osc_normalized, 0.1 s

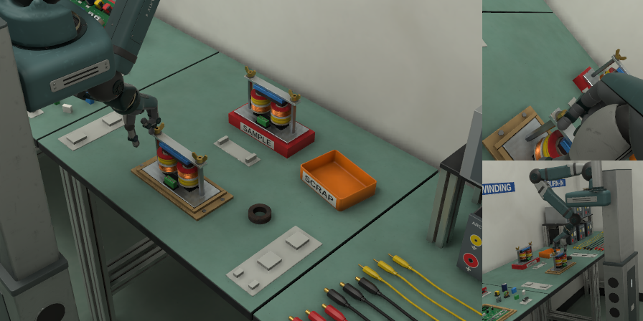R 279 81 133, 0 0 -100, 96 28 0, 24, tips 15 19 124, 14 72 125, 7 44 74. Base. Camera -419 -1096 1136, 50 60 -62, 76 -65 -1

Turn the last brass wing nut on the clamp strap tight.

[0.035, 0.039, 0.001, 0.000, 0.000, 0.030, 0.52, 0.000, 0.000, 0.000, 0.000, 0.000, 0.000, 0.000, 0.000, 0.000, 0.000, 0.000, 0.000]
